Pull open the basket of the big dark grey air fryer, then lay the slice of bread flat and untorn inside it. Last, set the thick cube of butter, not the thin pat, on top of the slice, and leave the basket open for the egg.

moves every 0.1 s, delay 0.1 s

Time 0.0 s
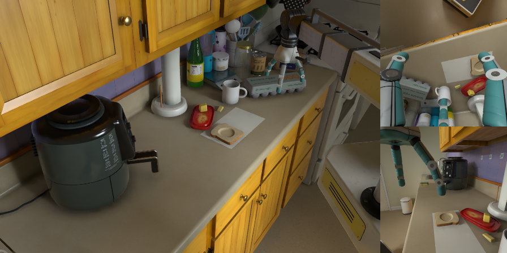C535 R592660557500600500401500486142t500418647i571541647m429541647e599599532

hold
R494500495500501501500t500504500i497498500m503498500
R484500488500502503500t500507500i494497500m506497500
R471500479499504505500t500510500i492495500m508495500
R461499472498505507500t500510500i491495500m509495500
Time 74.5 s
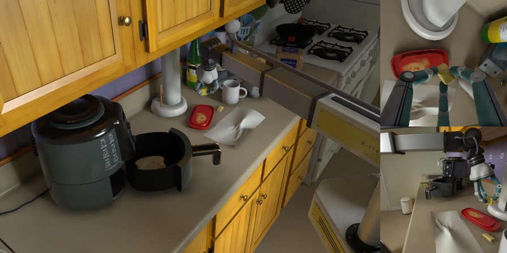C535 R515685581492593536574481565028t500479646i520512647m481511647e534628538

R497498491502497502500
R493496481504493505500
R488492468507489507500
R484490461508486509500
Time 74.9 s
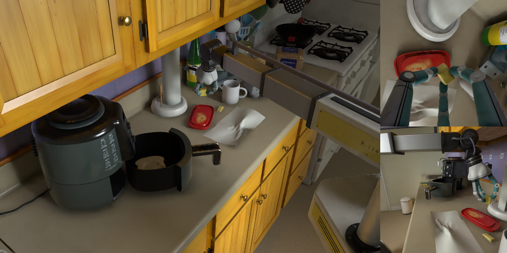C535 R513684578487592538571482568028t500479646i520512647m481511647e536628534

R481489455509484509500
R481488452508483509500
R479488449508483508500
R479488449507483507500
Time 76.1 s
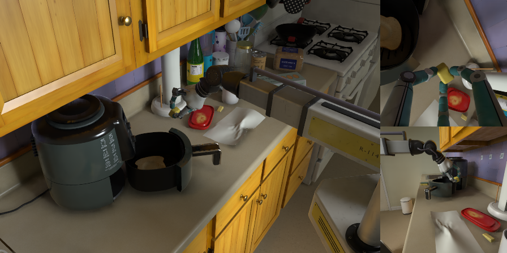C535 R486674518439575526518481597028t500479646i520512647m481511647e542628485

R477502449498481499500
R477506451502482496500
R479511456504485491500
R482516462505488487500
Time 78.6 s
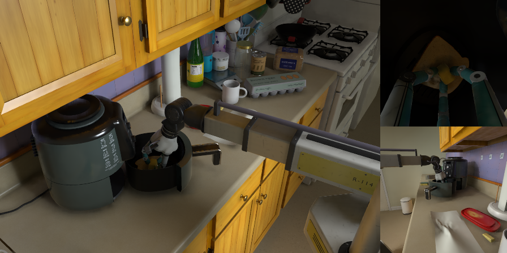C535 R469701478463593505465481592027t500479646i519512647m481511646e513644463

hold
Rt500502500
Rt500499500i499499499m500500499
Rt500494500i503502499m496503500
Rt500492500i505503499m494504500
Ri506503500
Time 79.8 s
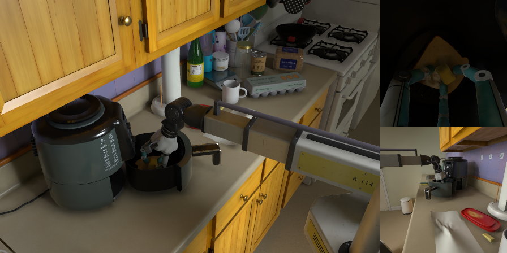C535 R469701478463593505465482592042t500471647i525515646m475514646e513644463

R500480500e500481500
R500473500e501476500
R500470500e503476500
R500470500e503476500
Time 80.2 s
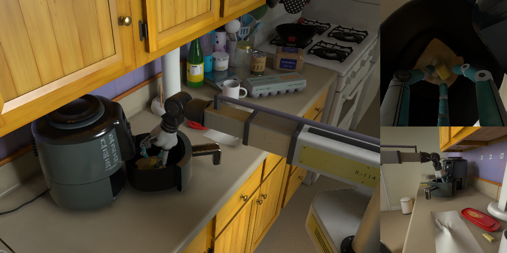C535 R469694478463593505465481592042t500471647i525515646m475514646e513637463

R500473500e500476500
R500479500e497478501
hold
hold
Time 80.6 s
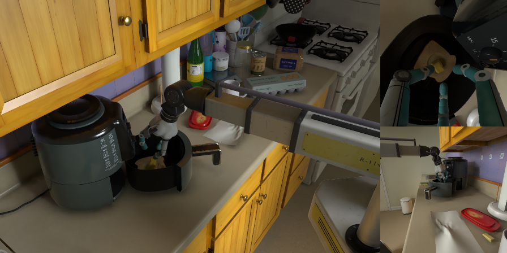C535 R469684478463593505465481592042t500471647i525515646m475514646e513627463

R500501500
hold
hold
R503496500500500504500
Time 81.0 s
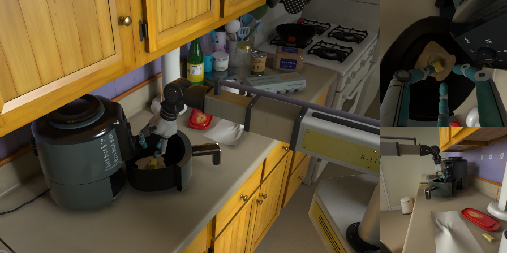C535 R469684478463593505465482592042t500471647i525515646m475514646e513627463

R506493499501500508500
R511488498502500512500
R515485498502500514500
R523484498502500515500
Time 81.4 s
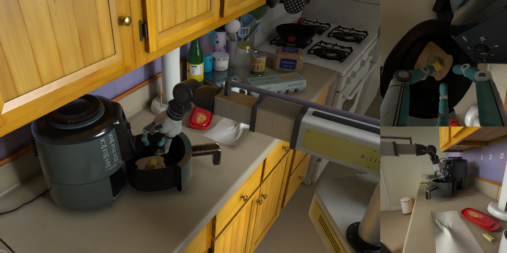C535 R471680478452588506468476592042t500471647i525515646m475514646e520626461

R531484496502500514500
R539487495502500511500
R544490494501500508500
R547493494501500505500
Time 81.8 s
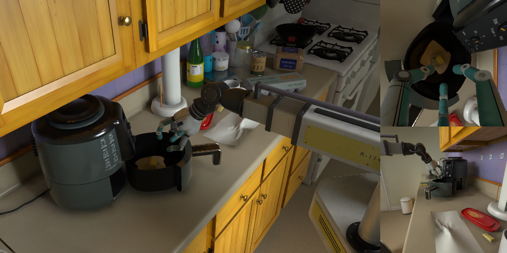C535 R484674476438578508473469591042t500471647i525515646m475514646e540626457

R547495494501500504500
R540497495
R531498496500500501500
R520500497
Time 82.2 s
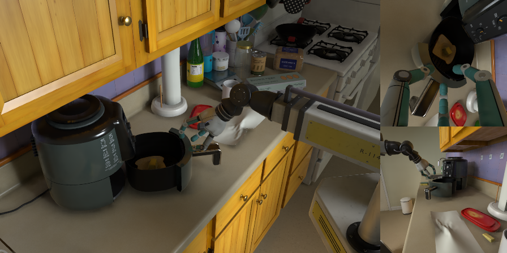C535 R501672474434575509475466591042t500471647i525515646m475514646e560626453

R513500498
R506500499500500500500
hold
hold
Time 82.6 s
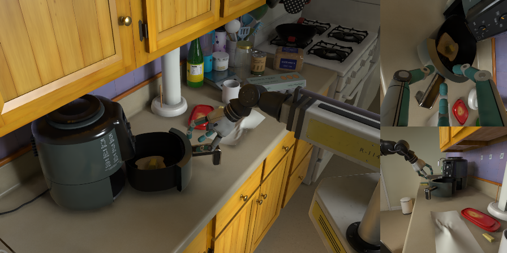C535 R506672473434574509475467591042t500471647i525515646m475514646e566626451

hold
hold
hold
hold
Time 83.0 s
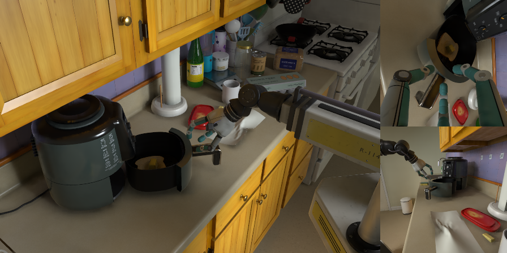C535 R506672473434574509475466591042t500471647i525515646m475514646e566626451

hold
hold
hold
hold
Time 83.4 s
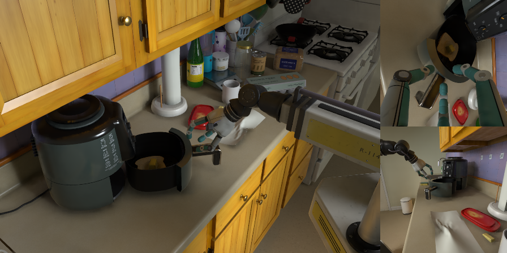C535 R506672473434574509475466591042t500471647i525515646m475514646e566626451

done
